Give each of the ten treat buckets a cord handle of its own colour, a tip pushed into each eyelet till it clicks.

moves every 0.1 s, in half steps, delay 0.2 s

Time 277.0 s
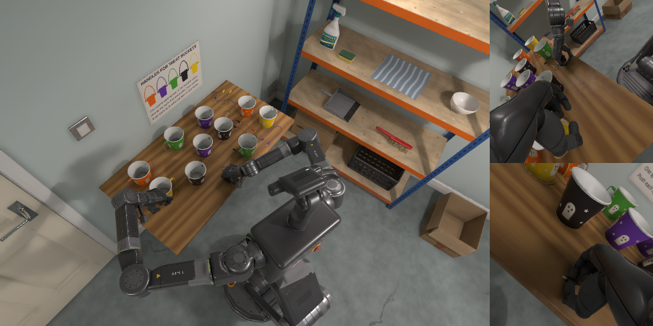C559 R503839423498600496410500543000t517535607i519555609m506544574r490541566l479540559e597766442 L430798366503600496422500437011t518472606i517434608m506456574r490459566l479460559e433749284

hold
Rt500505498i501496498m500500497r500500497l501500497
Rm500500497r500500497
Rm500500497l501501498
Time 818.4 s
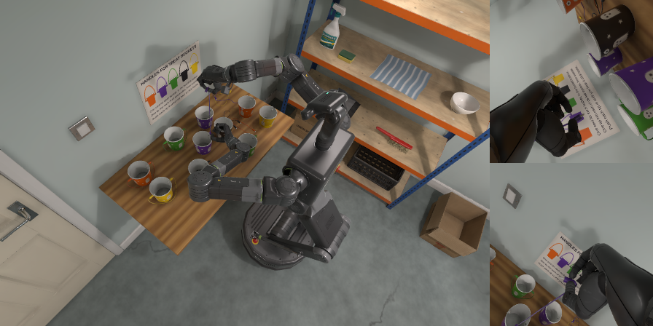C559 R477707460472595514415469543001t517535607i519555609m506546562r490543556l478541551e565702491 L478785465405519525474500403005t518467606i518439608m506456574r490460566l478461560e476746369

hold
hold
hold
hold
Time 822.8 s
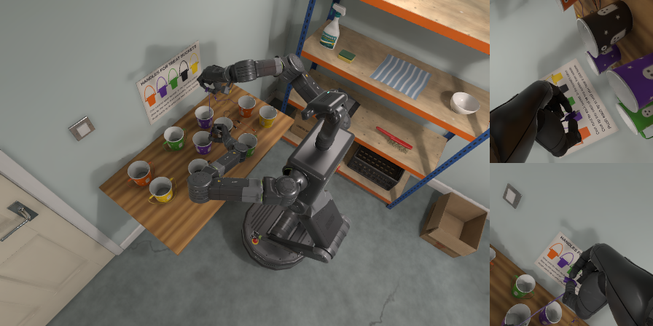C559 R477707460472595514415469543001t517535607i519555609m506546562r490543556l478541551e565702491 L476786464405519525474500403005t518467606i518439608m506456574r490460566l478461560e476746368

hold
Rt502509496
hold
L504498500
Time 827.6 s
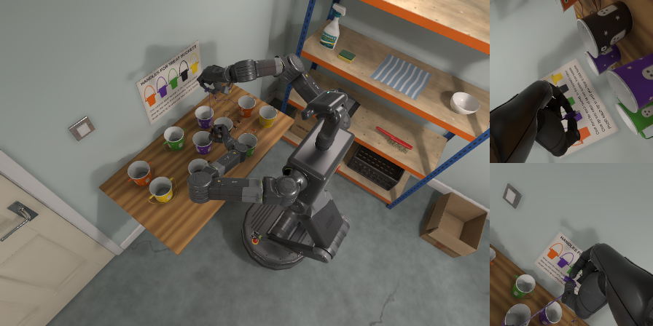C559 R477707460472595514415469543000t519535607i519555608m506546562r490543556l478541551e565702491 L476786464405519525474500403001t517465606i518442608m506455564r490459558l478459552e476746368

Lt500502500i500498500
Li499498500m500501503r500500502l500500502
Lt500499500m500501506r500502503
Li500499500m500501507r500501506l501503503
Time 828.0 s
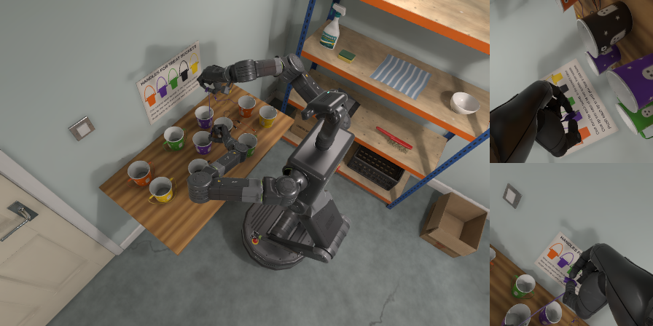C559 R477707460472595514415469543000t517535607i519555609m506546562r490543556l478541551e565702491 L476786464405519525474500403005t517468606i518440608m506455564r490459558l478459552e476746368

Lm500500506l500501503
Lm500500502l500500503
Lm500500502r500500502l500500503
Lm500500502r500500502
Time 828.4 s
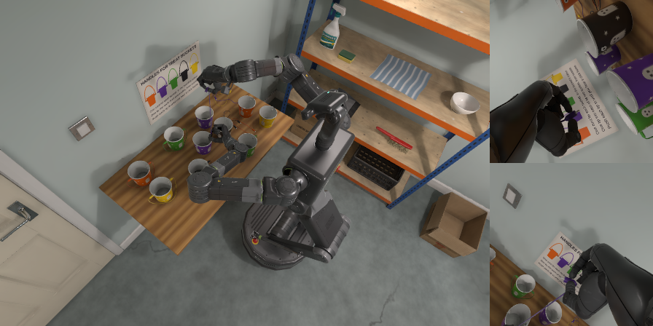C559 R477707460472595514415469543000t517535607i519555609m506546562r490543556l478541551e565702491 L476786464405519525474500403004t517467607i518439608m506457572r490460564l478460557e476746368

L504496500
L506496500l501500501
L508496500
L508498500
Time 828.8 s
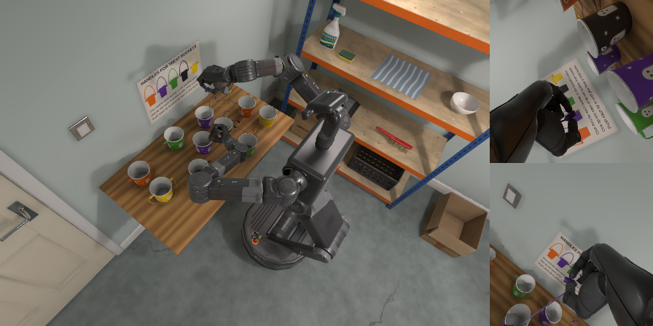C559 R477707460473595514415469543000t517535607i519555609m506546562r490543556l478541551e565702491 L476786464405519525474500403004t517467607i518439608m507457574r490460566l478461559e476746368

L508498498
hold
hold
L504498500
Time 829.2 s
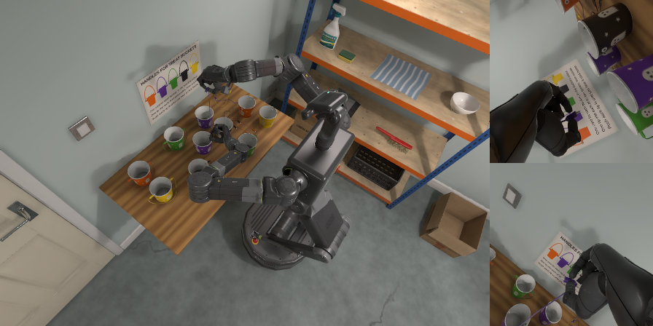C559 R477707460472595514415469543000t517535607i519555609m506546562r490543556l478541551e565702491 L477786464405519525474500403004t517467607i518439608m507457574r490460566l479460559e476746368

hold
hold
hold
hold
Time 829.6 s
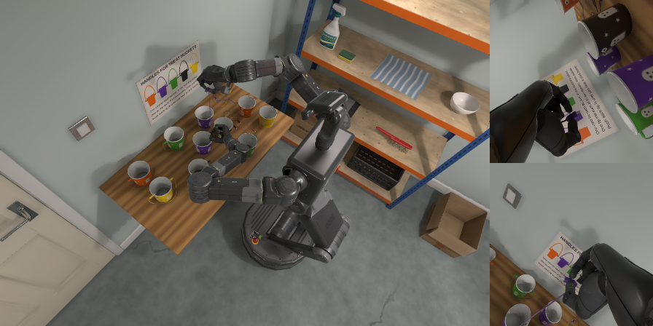C559 R477707460472595514415469543000t517535607i519555609m506546562r490543556l478541551e565702491 L477786464405519525474500403004t517467607i518439608m507457574r490460566l479460559e476746368

hold
hold
hold
hold
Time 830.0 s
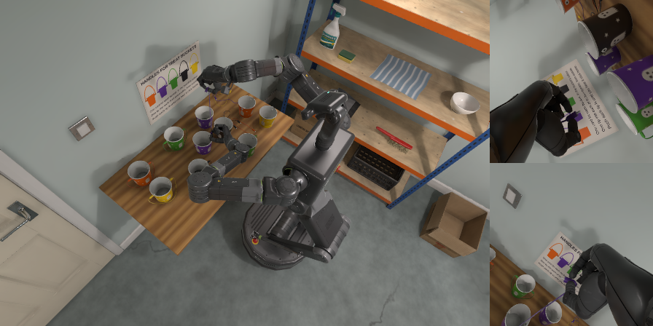C559 R477707460473595514415469543000t517535607i519555609m506546562r490543556l478541551e565702491 L477786464405519525474500403004t517467607i518439608m507457574r490460566l479460559e476746368

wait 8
L504498500
hold
hold
L504496502
hold
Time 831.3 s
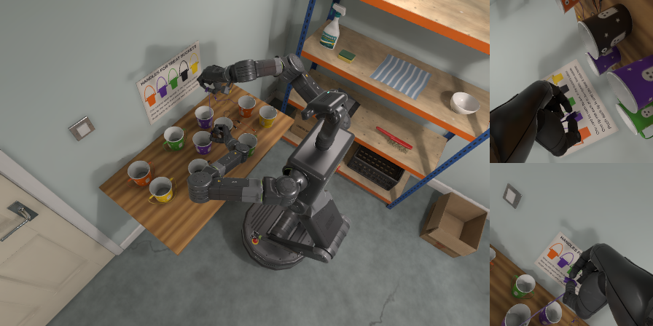C559 R477707460472595514415469543000t517535607i519555609m506546562r490543556l478541551e565702491 L477786464405519525474500403004t517467607i518439608m507457574r490460566l479460559e476746368

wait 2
Lt500496500i500505500
hold
Lt500496500i500505500
Rt502508495 Li501505500
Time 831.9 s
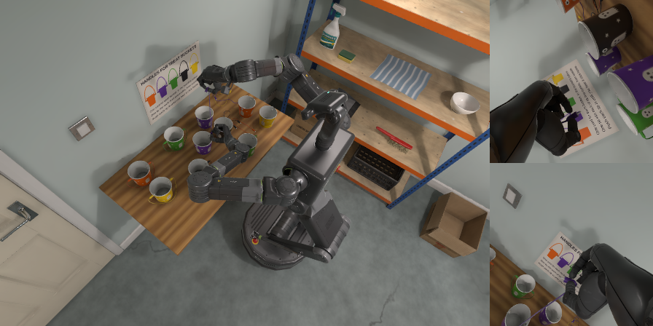C559 R477707460472595514415469543000t517535607i519555609m506546562r490543556l478541551e565702491 L477785464405519525474500403001t517465607i518441608m507457574r490460566l479460559e476746368

Lt500502499i500502499
Lt501499497i501504497m500500498r500499498l500500498
Lt501498497m500500497r500500497
Lt501495498i501504498m500500497l500500497
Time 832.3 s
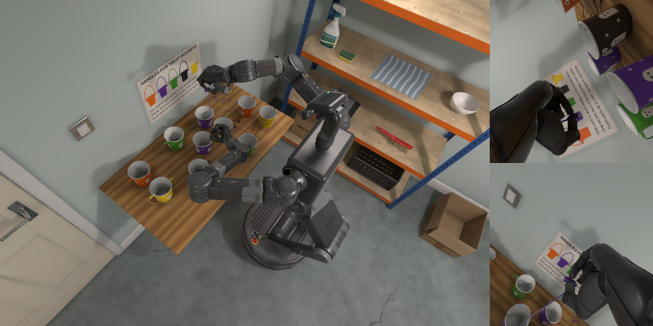C559 R477707460472595514415469543000t518535607i519555609m506546562r490543556l478541551e565702491 L477785464405519525474500403000t517465606i519444608m507457574r490460566l479460559e476746368

Lm500500497r500500497
Lt500495498m500500497r500500497l501499498
Lm500500497r500500497l501499498
hold
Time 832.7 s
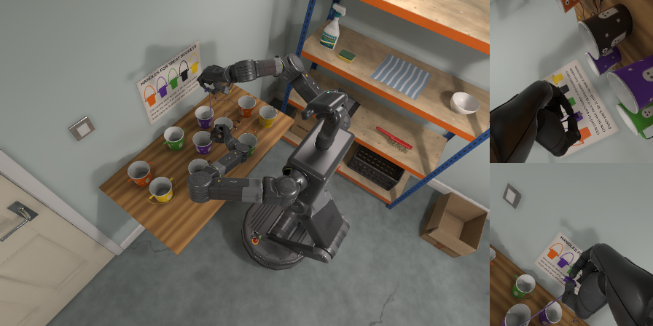C559 R477707460472595514415469543000t518535607i519555609m506546562r490543556l478541551e565702491 L477785464405519525474500403000t518465606i519444608m507457570r490460562l479460556e476746368

Lm500500497r500499498l500500498
hold
hold
Lm500499498r500499498l500499499
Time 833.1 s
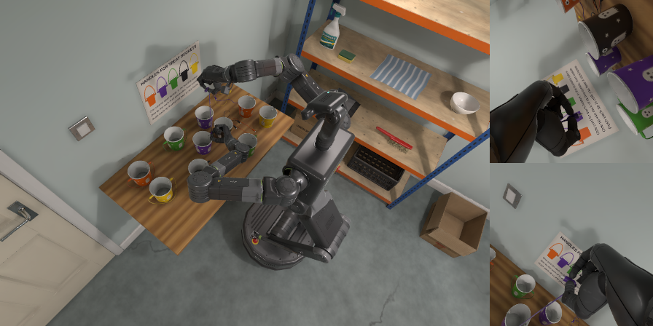C559 R477707460473595514415469543000t518535607i519555609m506546562r490543556l478541551e565702491 L477785464405519525474500403000t518465606i519444608m507457567r490460560l479459554e476746368

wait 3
R506508506 L502496492
R508522512e508508520 L502492484t501494497i501506497r500499499
R514542520500498500500 L502486472500500498500t501493496i501507496m500500499l500500499
R518558526500496498500 L499482464500498494500t501492496
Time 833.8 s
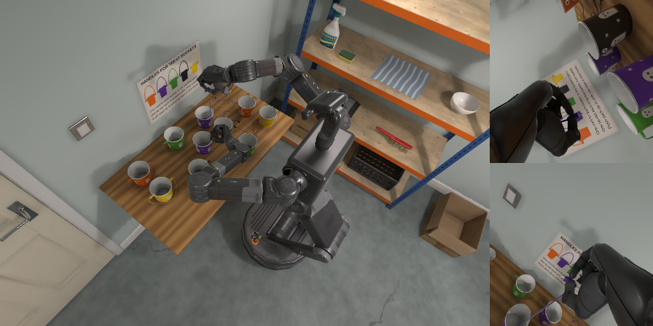C559 R477708460472595514415469543000t518535607i519555609m506546562r490543556l478541551e565702492 L477785463405519525474500403000t518465606i519444608m507456564r490459558l478459552e476746368

R521568532498490496500 L499482458498498486500m500499499r499499499
R521570534498486496500 L497482456498496480500e503472442
R521564534498480494500 L495482458498494472500e507470444
R521558532496476492500 L495486460495494466500e509468440
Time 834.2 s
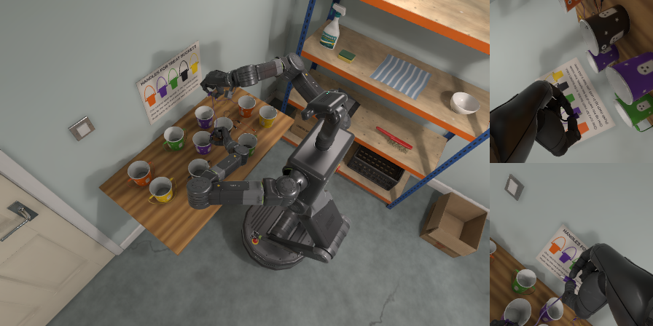C559 R480719465473595513414470540000t519535607i519555609m506546562r490543556l478541551e567708501 L477783457406523525475501403000t518465606i519444608m507455563r490458557l478459551e476744360

R521552530496474490500 L495488464495494462500e511470440
R518552528496472490500 L495488464495494460500e515470444
R518550528496472492500 L495486466495492460500
R519552530496472492500 L495486466495492460500
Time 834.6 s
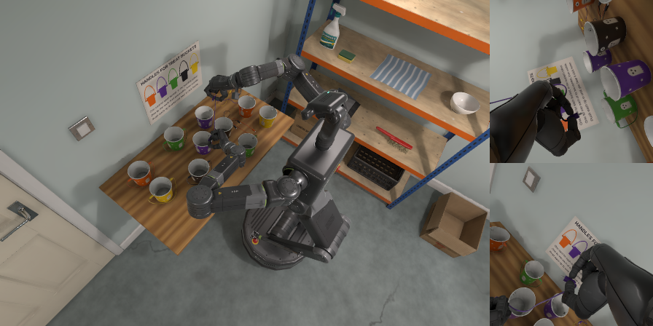C559 R483731471476597507407475527000t519535607i519555609m506546562r490543556l478541551e572718512 L476781448412543521479503402000t518465606i519445608m507455563r490457556l478458551e478738348

R519552530496472492500t499508496 L495488466495492460500
R518552528496472492500 L495490466495494460500
R518552522496472492500e524540526 L499492470497494460500
R518554516496472490500e520534520 L508496476497494460500
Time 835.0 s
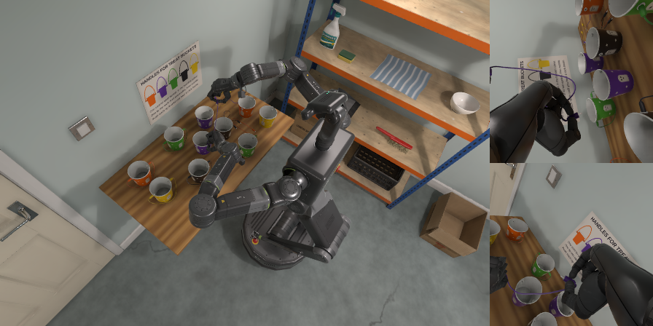C559 R487743477482598500402482507000t518535607i519555609m506546562r490543556l478541551e579730521 L475780440429569514486505401000t518465606i519445608m507455563r490457556l478458551e482733335

R516558506498474490500 L518502484495494460500
R516558496496474492500 L526506490495492460500
R516560488496472492500 L532512495495492460500
R516560484496472492500 L536516497495494460500
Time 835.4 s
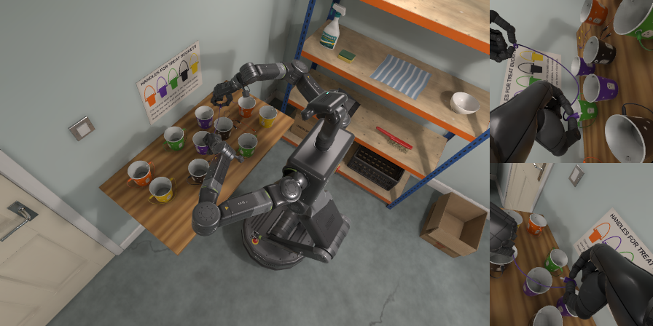C559 R490755479489599495401488489000t517535607i519555609m506546562r490543556l478541551e582737524 L477781436450586510491507401000t518465606i519445608m507455563r490457556l478458551e485731331

R514560482496472492500 L538516499495494460500e498494506
R516562482496472490500 L538516497495494460500
R516562482498472490500 L538516499495492460500
R516562482498474492500 L536518499495494460500
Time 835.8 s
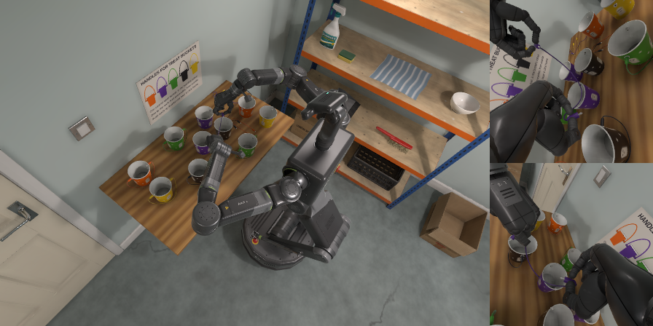C559 R492766476495599491404492473000t517535607i519555609m506546562r490543556l478541551e583743525 L484784435471596506497505400000t518465606i519445608m507455563r490457556l478458551e484731331

R514562480496474492500 L538522501495494462500
R514568480496476492500 L536528501497494466500
R512576476498480494500e496536492 L538538505498496472500
R510586472498486496500 L538552509498496478500
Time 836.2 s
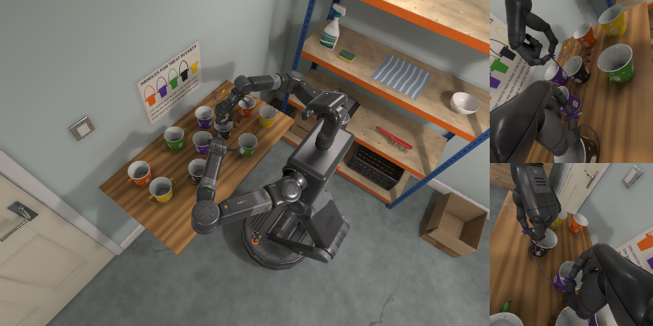C559 R495780471504599489412498453000t517535607i519555609m506546562r490543556l478541551e581753523 L493789435501600502503502400000t518465606i519444608m507455563r490457556l478458551e483733333

R507592468 L536564515498498488500
R507598468500496500500 L534574519e485522538
R506594472 L528578518e485524534
R506590480500500500500 L522578514e489532534
